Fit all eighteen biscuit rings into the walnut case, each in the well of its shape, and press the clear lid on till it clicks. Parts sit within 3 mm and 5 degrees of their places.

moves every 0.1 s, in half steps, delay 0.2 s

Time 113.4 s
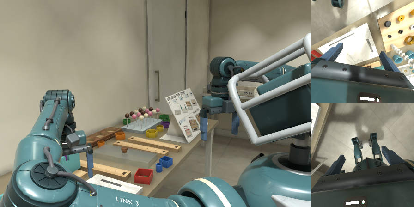C512 R551568427501600500591499540110e622526445 L440585394500600500408500460110e459550323

hold
R500498500 L500498500
R500490500e500490500 L500490500e500490500
R500478500e500478500 L500478500e500478500
R500468500e500466500 L500468500e500468500
R500460500e500460500 L500460500e500460500
R500452500e500456500 L500452500e502454501
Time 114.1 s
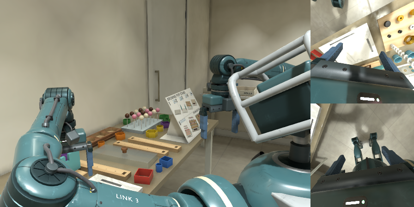C512 R551567427501600500591499540110e622524445 L440583394500600500408500460110e459548323

R500446500e499454497 L500446500e502450501
R500450500e499454497 L500448500e502452501
R500454500e500456500 L500454500e500456500
R500458500e500458500 L500458500e500458500
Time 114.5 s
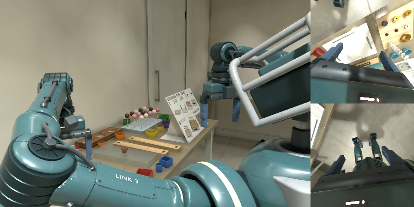C512 R551556427500600500591500540110e622515445 L440573394500600500408500460110e459539324

R500460500e500458500 L500462500e500460500
R500458500e500458500 L500460500e500458500
R500460500e499458502 L500460500e500458500
R500458500e500458500 L500456500e500456500
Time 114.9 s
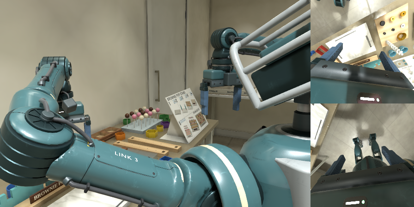C512 R551547427500600500591500540110e622506445 L440564394500600500408500460110e459530324

R500458500e500458500 L500458500e500458500
R500456500e500458500 L500456500e500458500
R500460500e500458500 L500460500e500458500
R500458500e500458500 L500458500e500458500
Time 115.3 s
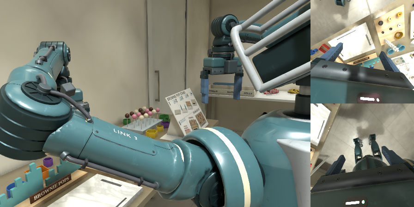C512 R551538427500600500591499540110e622498445 L440555394500600500408500460110e459521324

R500460500e500458500 L500460500e498460499
R500456500e500458500 L500456500e500458500
R500458500e500458500 L500458500e500458500
R500460500e500458500 L500460500e500458500
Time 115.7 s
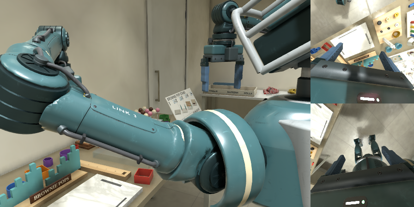C512 R551530427501600500591499540110e622489445 L441547394500600500408500460110e459512324

R500460500e500458500 L500460500e500458500
R500458500e500458500 L500458500e500458500
R500458500e500458500 L500458500e500458500
R500460500e500458500 L500462500e498460499
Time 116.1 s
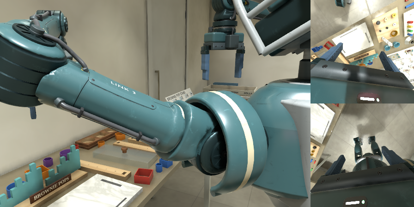C512 R551521427501600500591499540110e622480445 L440537394500600500408500460110e459503324

R500466500e501460503 L500468500e496464498
R500476500e501466503 L500476500e496472498
R500488500e501482503 L500486500e498484499
Le500494500
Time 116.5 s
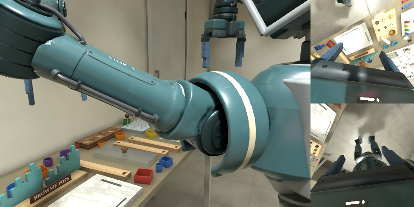C512 R551512427500600500591499540110e622471445 L440529394500600500408500460110e459495323

hold
hold
B501500499
B506496495
B515488488
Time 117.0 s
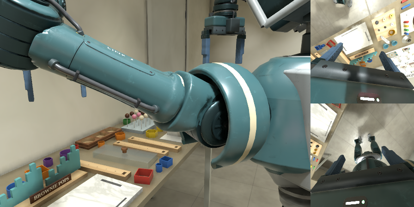C512 R551511427501600500591499540110e622469445 L440528394500600500408500460110e459493323

B525479479
B534472472
B539468467
B541466466
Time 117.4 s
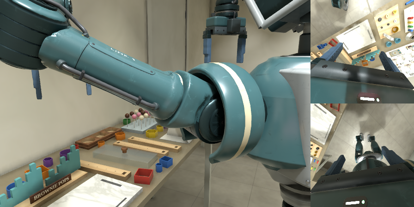C512 R554511434501600501593499538110e626469451 L443528404500600501407500463110e459493334

B538468468
B532474473
B524481479
B513489488
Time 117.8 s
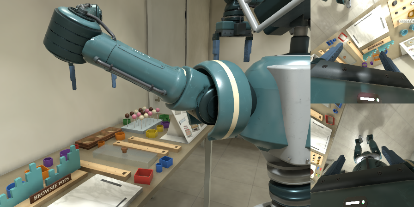C512 R568511457501600500596499529110e641469466 L454528438500600500404500472110e463493366

hold
hold
hold
hold
